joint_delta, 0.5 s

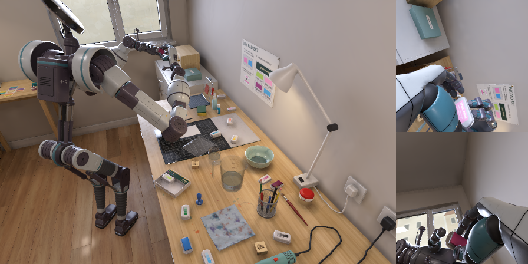R joints 30 46 -3 120 -15 15 116, 661 -223 409, 42 91 -3, 56 -24 79, 23, tips 22 35 153, 33 78 154, 9 79 155. L joints 71 13 -34 104 78 -69 96, 677 -198 406, -40 -91 3, -71 34 62, 86, tips 22 -5 153, 33 -111 155, 9 -112 154. Torso joints 454. Base. Camera -857 -1140 935, 75 33 -57, 38 -92 -5

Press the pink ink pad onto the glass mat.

R500499500500500501499485t501513497i500495499m499490496 L508510494517479489527482t499492500i500510500m500510500
